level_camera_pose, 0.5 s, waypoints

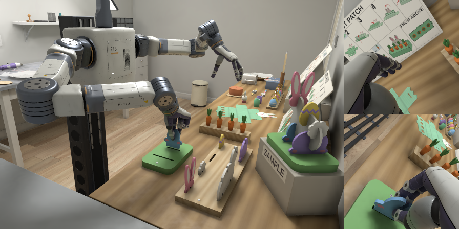R 17 394 827, 3 100 4, 47 -5 88, 1, tips 15 38 124, 24 54 126, 6 54 125, -11 42 56, -22 41 51. L 247 242 1130, 0 100 0, -88 0 47, 96, tips 15 12 123, 21 -106 124, 4 -106 125, -13 -107 122, -28 -104 102. Camera 471, 1 36 93, 100 -3 0
R504599457503600504547495588001t500500500i500500500m500500500r500500500l500500500 L562560533500600500412500547096t500500500i500500500m500500500r500500500l500500500

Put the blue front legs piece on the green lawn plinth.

R504601457504600506547493588000t502517494i498491496m500492496
